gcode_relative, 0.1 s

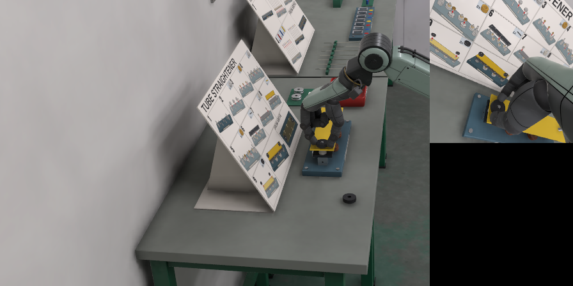R 513 97 934, 2 0 -100, 100 -8 2, 10, tips 19 35 148, 21 76 149, 8 52 81, -13 49 72. Base. Camera 35 1573 1749, 41 -79 -46, -91 -41 -11

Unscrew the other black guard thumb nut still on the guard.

G91 G1 X0.0 Y0.0 Z0.0 A0.0 B0.0 C4.0 S0.0
M100 (middle) 0.0 0.0 -1.9
M100 (ring) 0.0 0.4 -1.4
